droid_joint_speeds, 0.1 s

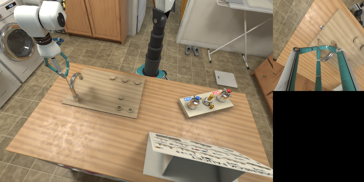R joints 75 127 -93 82 101 -76 -87, -12 -856 155, 0 0 -100, 76 64 0, 1, tips 0 -6 199, 7 4 199, -6 3 199. Torso joints 427. Base. Camera 571 -982 698, -36 47 -81, 75 66 5

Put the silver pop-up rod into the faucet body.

[-0.01, -0.49, 0.14, -0.67, 0.02, -0.17, -0.16, 1.00, 0.000, 0.000, 0.000, 0.000, 0.000, 0.000, 0.000, 0.000, 0.000, 0.000, 0.000, 0.000, 0.00]
